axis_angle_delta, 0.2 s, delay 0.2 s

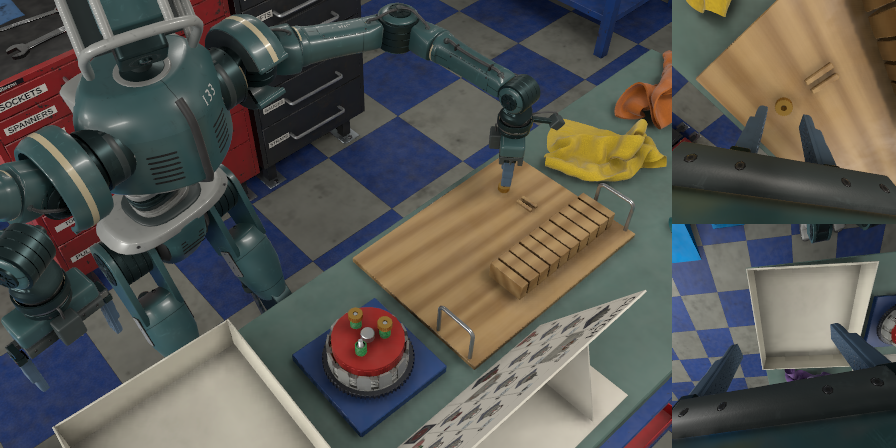R 360 -389 1187, 0 0 -100, 0 100 0, 110. L 480 513 925, 0 0 -100, 55 -84 0, 41. Base. Camera 1023 -509 2032, -49 46 -74, 73 68 -6

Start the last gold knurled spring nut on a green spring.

right position: 0.0 0.0 0.0
left position: 0.0 -0.1 -3.9; rotation: 0.25 0.74 -0.62 0.1
base: 0.0 0.0 0.0
